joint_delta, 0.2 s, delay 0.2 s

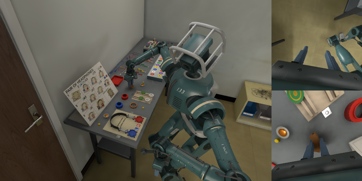R joints 71 102 -90 115 -94 72 -108, 291 -486 33, 1 0 -100, 84 54 1, 19. L joints 75 82 -85 136 81 -84 19, 303 298 66, 1 0 -100, -59 -81 0, 57. Torso joints 344. Base. Camera 518 716 950, -17 -76 -62, -97 22 0

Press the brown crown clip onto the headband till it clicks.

R517378569539494597820489 B500500500
